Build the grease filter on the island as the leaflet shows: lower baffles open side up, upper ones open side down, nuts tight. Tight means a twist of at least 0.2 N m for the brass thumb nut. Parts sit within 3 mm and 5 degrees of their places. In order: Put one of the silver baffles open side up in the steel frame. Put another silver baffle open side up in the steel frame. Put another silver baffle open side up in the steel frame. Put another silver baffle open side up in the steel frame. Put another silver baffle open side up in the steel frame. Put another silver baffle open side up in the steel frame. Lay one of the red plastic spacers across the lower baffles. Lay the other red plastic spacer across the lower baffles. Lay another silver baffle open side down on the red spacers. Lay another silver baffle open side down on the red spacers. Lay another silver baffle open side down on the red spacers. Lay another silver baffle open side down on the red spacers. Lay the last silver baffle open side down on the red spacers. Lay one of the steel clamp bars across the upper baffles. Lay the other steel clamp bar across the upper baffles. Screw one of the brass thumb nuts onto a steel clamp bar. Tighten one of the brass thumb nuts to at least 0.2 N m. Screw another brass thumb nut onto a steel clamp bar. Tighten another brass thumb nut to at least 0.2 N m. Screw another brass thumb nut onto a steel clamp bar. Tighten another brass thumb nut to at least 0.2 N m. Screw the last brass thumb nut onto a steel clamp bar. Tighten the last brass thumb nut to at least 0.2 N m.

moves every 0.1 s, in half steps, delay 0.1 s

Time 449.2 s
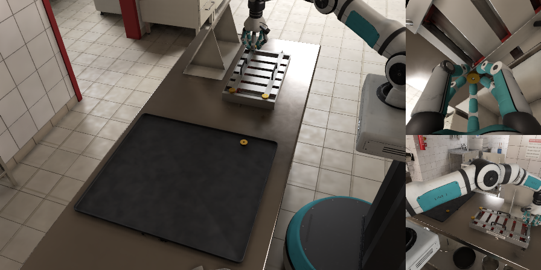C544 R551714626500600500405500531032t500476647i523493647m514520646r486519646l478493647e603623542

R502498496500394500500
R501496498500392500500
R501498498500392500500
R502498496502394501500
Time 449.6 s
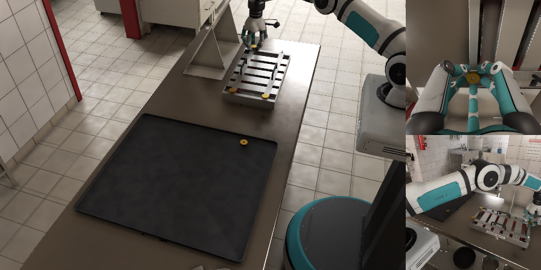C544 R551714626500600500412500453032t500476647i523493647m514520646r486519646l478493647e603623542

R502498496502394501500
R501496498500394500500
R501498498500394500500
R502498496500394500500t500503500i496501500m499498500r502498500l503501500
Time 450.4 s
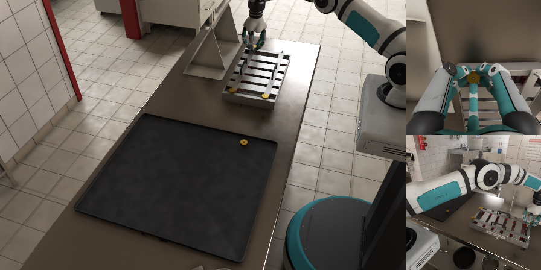C544 R552714626500600500531500405024t500480647i519494648m512516647r488516647l481494647e603623542

Rt500504498i493502497m497496498r504495497l506503497
Rt500508495i488504493m494492494r508490493l511504493
Rt500512494i483505490m492489491r510487491l515505490
R502498496500502500500i484505491
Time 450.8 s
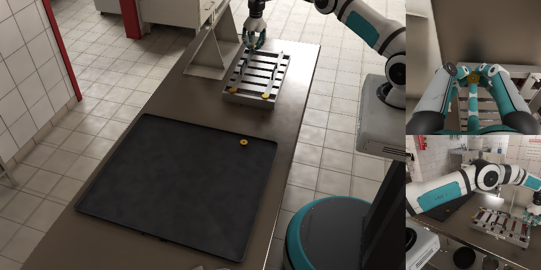C544 R552715626500600500532500405022t500481646i517495647m511515646r489515646l483494646e603623542

R502496496500534500500t500510495
R500496496500576500500i486505492m493490493l514505492
R502496496500598500500
R502496496500604500500
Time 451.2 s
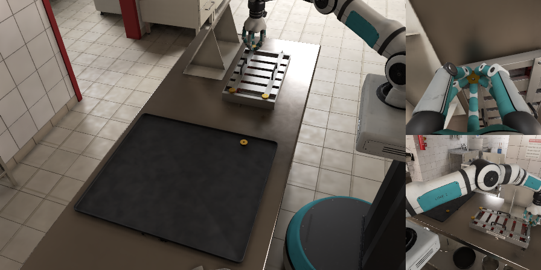C544 R552715626500600500496500400021t500481646i517494647m511514645r489516646l483495646e603623542

R502496496500604500500
R502496496500604500500
R502496496500604500500
R502496496500604500500
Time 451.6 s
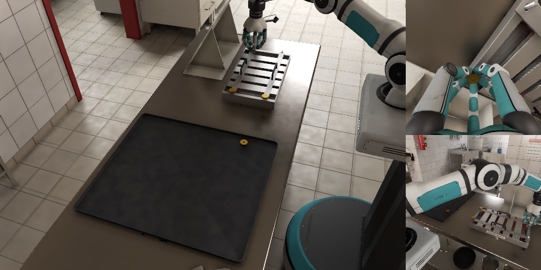C544 R552715626500600500421500439021t500482646i517494646m511514645r489516646l483495646e603622542

R502496496500604500500i486507492m492490494r508487492l515503492
R502496496500604500500
R502496496500604500500
R500496496500604500500
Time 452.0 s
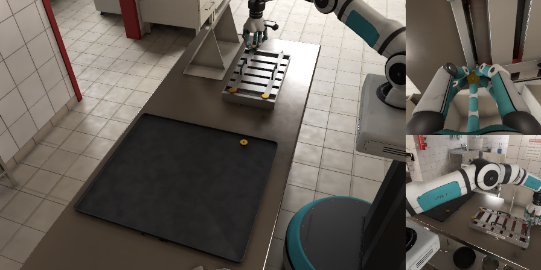C544 R552715626500600500401500512021t500482646i517495646m511515646r489516646l483494646e603622542

R502496496500604500500
R501496498500604500500
R501496498500604500500
R502496496500604500500
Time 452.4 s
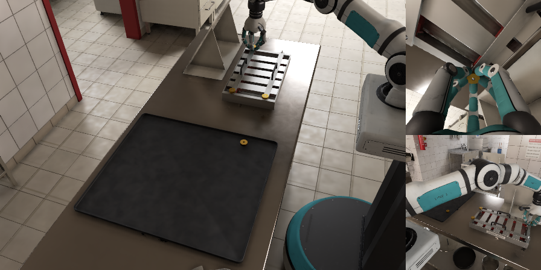C544 R551715626500600500437500578021t500482646i517495647m511515646r489516646l483494646e603623542

R502496496500596500500
R502496496500560500500
R502496496500522500500
Rr507486492
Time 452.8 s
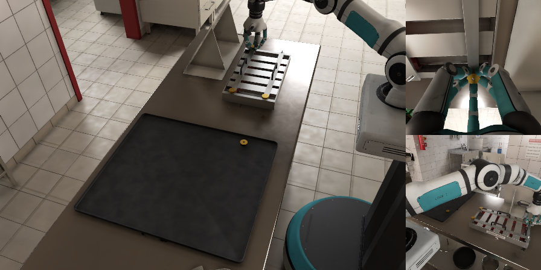C544 R551715626500600500478500598021t500482646i517495647m511515646r489516646l483494646e603623542

hold
R502496496500504500500t500511494i483507490m491487491r509484490l517505490
R502496496500518500500t500515491i478509485m487482486r513479485l523506485
R502496496502534501500t500516491i477509484r514479484l524507484
R502494496502540501500
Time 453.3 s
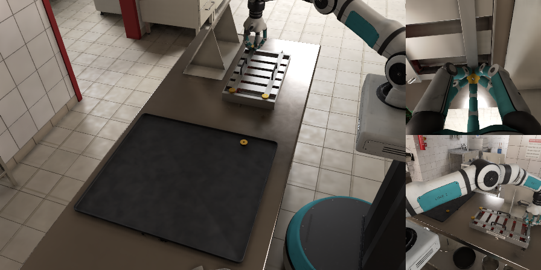C544 R551715626500600500484500599021t500482646i517495646m511515646r489515646l483495646e603623542

R502494496500542500500
R501494498500542500500i477510484m486482486r513478484l524505485
R502494496500542500500
R502494496500542500500
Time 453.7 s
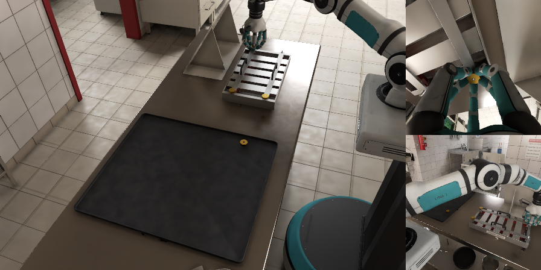C544 R551715626500600500515500599020t500482645i517494646m511514645r489515646l483495646e603623542

R502494496500542500500
R502494496500542500500
R502494496502540501500i477512484m485483486l524504485
R502494496502530501500
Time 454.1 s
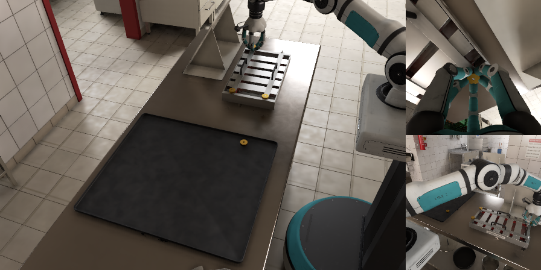C544 R552715625500600500548500588020t500483645i517493646m512513645r489515646l483496646e603622542

R501494498500520500500i478514484m484484486l524502485
R501494498500516500500
R501494498500516500500
R501494498500516500500i478515484m483484486l525500485
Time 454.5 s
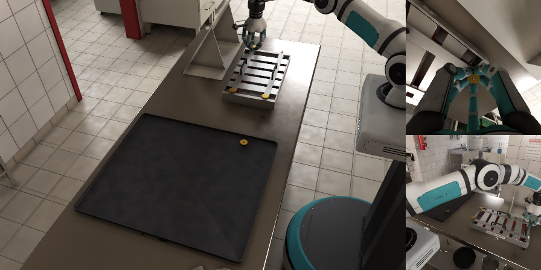C544 R551715625500600500560500580020t500483645i517493646m512513645r489514646l483496646e603623542

R501494498500516500500
R502494496500526500500
R502494496500538500500i478516484m482485486l525500485
R502494496502542501500
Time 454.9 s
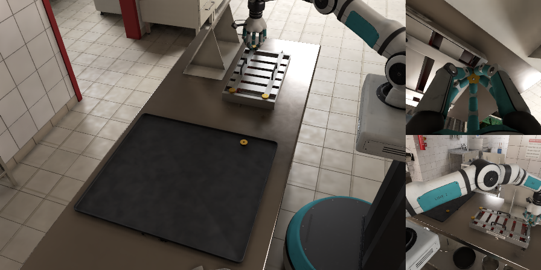C544 R551715625500600500570500572020t500483645i517493646m512513645r489514646l483496646e603623542

R502494496502542501500r514480485l525498485
R501494498500544500500
R501494498500542500500i478518483m481486485
R501494498500532500500m480486485l526496484
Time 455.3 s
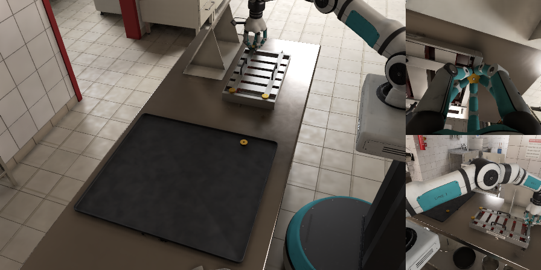C544 R551715625500600500588500547020t500483645i517492647m513513645r490515646l483497646e603622542

R501494498500522500500
R502496496500496500500t500514492i479519483m478488485r511478484l527493484
hold
Ri477509484m478489486r511479485l527493484
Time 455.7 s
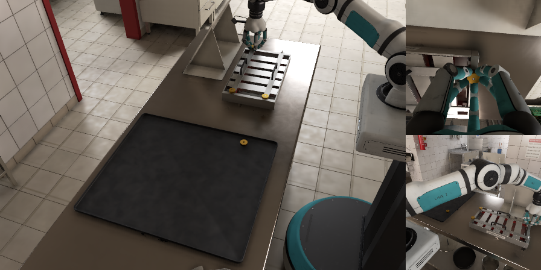C544 R552715625500600500593500536019t500482646i518500646m513512645r491515645l483497646e603623542

Rt500516491i477506485
hold
Rt500511494i483504490m486490491r508486491l520497489
Rt500503499i495502498m496497498r503496498l506499498
Rt500499500i500501500m501500500r500501500l499500500
Ri501500500m500501500
Rt500499499m500501499r499500499
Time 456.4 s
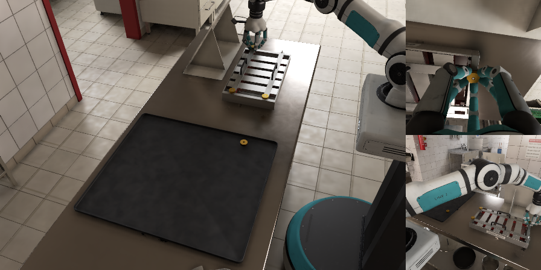C544 R552714626500600500592500538023t500481646i520500647m513514646r490516646l481497647e603622542

Ri501500499l500499499
Rt500497500i503499499m501503499r498501499l498498499
Rl497497499
Rr498502500l498498500
Ri502498500l498499500
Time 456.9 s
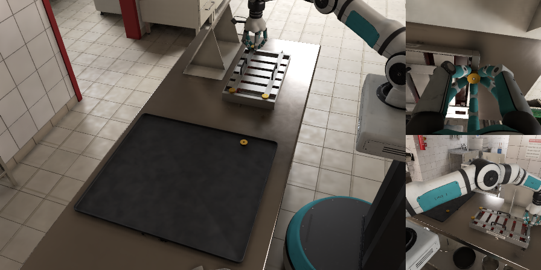C544 R551715625500600500593500538028t500478646i522500646m514517645r488517645l479494645e603623542

Rt500499500i501496501m500501501r499501501l498499501
R501498498i500495501m500502501r499501501
Rt500499501i500495501r499501501l499499501
Rm500501501
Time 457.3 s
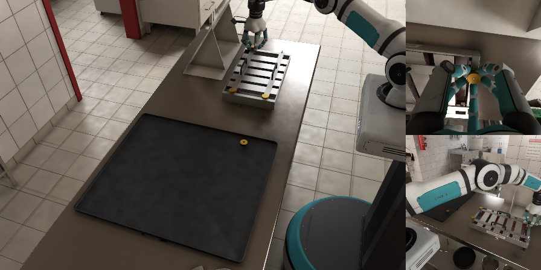C544 R551715625500600500593500538031t500477646i523495646m514519646r487519646l477493646e603623542

Rt500499500i500498500m500501501
R502496496t500498500i501499500m500501501r498501500l499499500
R502490496i501499500m500501500
R502484496t500499500r499501500
R503476490500496500500
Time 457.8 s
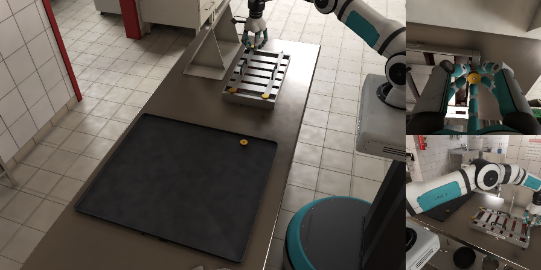C544 R551714625500600500593500538034t500475647i524493647m515520647r485520646l476492647e603622542

R503470481500492500500
R506470463502484501500
R507476443500476500500
R509480419500466500500
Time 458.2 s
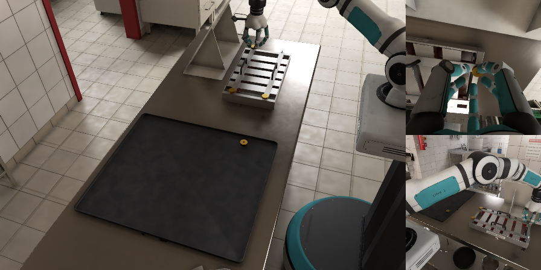C544 R552709622500600500590500544034t500475647i524492647m515520646r485520646l476492647e604614539

R509484401500458500500
R509484383500450500500
R506484372498444499500
R502484366498442499500
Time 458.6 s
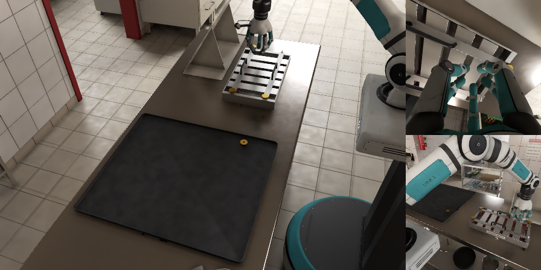C544 R554706601499600501573500569034t500475647i524492647m515520646r485520646l476492647e606595527

R499486364498442499500
R494486364498442499500
R491484367498442499500
R488484367498442499500
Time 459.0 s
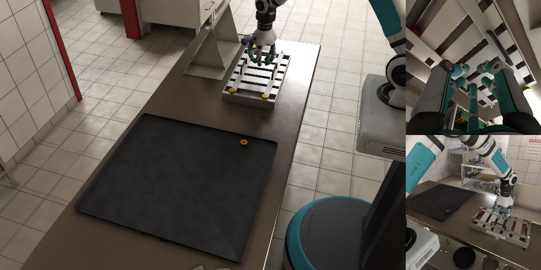C544 R553703569500600501531499595034t500475647i524492647m515520646r485520646l476492647e609577508

R484486367498442499500
R478486369498442499500
R474486369498442499500
R471488370498440499500
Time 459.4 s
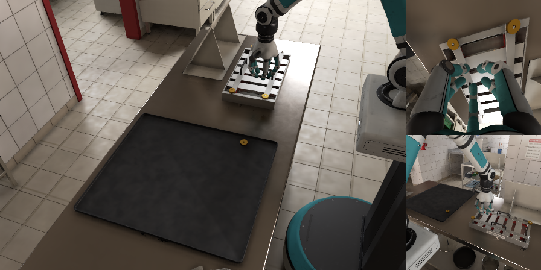C544 R549700541500600501488499599034t500475647i524492647m515520646r485520646l476492647e612570493

R467494372498440499500
R462506374497442501500
R457522374497442501500
R454538377497442501500
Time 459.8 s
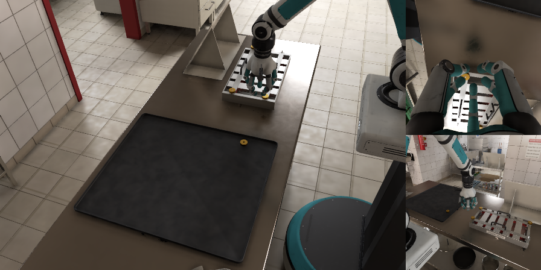C544 R542700513500600501447499585034t500475647i524492647m515520646r485520646l476492647e610568483

R452550380498442499500
R451556391500446500500
R453554403499454502500
R462544422497462501500
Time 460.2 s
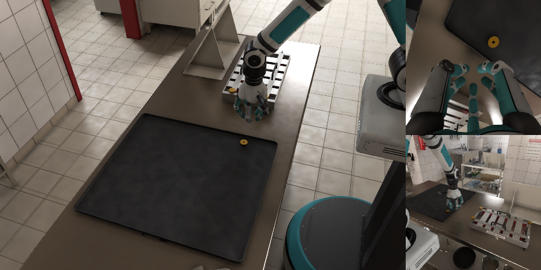C544 R533710490501600501419500559034t500475647i524492647m515520646r485520646l476492647e601572477

R470532441497470501500
R481520463499480502500
R489510478499490502500
R496502491
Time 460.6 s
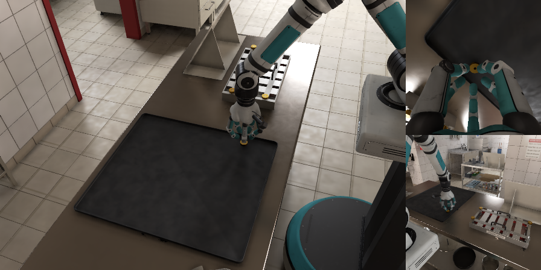C544 R526718476500600501408500538034t500475647i524492647m515520646r485520646l476492647e592578472

hold
hold
hold
R502498501500498500500
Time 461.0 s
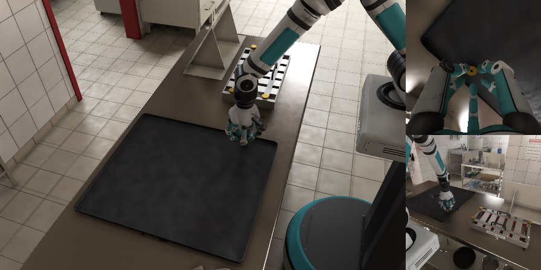C544 R525718475500600501407500538034t500475647i524492647m515520646r485520646l476492647e592578472

R504498502
R504498505
hold
hold
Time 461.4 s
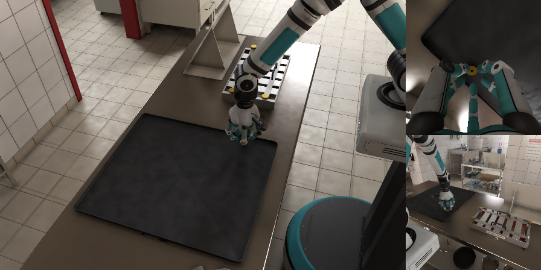C544 R525718476500600501407500537034t500475647i524492647m515520646r485520646l476492647e592578472

hold
R504506500499498502500
R507514499499496502500
R506520501
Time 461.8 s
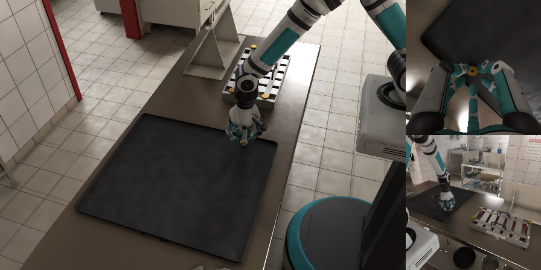C544 R526719476500600500407499536034t500475647i524492647m515520646r485520646l476492647e592578472

R504520500
R504518502
R502516501
R502512501
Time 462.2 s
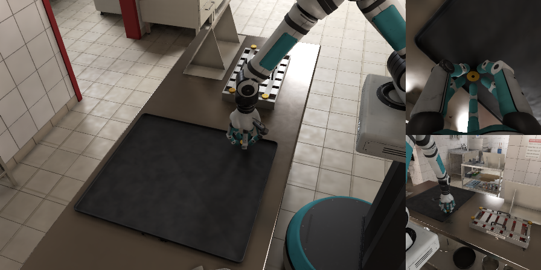C544 R526723476500600500406499535034t500475647i524492647m515520646r485520646l476492647e589580472

R502506501
R504502502
hold
Rt500503500i497501500m498498500r502498500l503501500
Rt500505500i495501500m497496500r503497500l505501500
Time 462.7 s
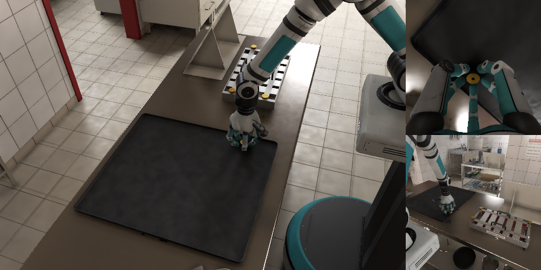C544 R526725476500600500406499535034t500475646i524493647m515520646r485520646l476492647e588581472

hold
Rt500505500i495501500m497496500r502496500l505502500
Rt500505500i495502500m497496500r502496500l505502500
Rt500499500m499498500r502496500
